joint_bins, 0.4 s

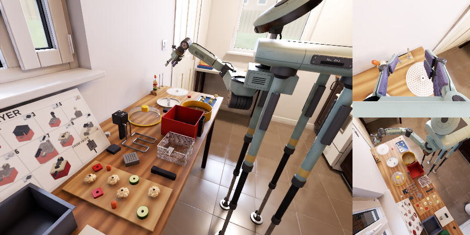R joints 76 97 -66 78 72 -76 -153, 820 -430 245, 61 -30 -73, -44 -90 0, 64. Torso joints 619. Base. Camera 248 925 546, 29 -83 -48, -93 -37 7

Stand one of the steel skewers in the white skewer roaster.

126 128 128 122 126 130 127 135 128 128 128 128
